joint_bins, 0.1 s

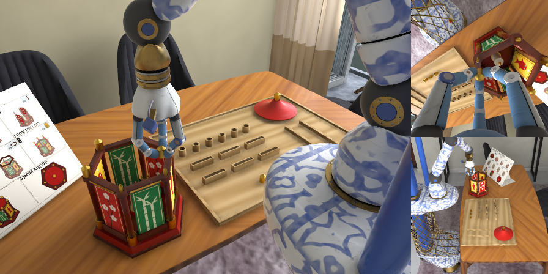R joints -11 25 44 116 -24 48 39, 332 296 980, 1 0 -100, 87 50 1, 12, tips 0 -13 146, 13 8 146, -12 7 146. Torso joints 563. Base. Camera -162 483 1366, 71 -42 -57, -52 -86 -1

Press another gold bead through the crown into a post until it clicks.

116 134 126 116 126 135 135 1 128 128 128 128 128 128 128 128 128 128 128 128 128
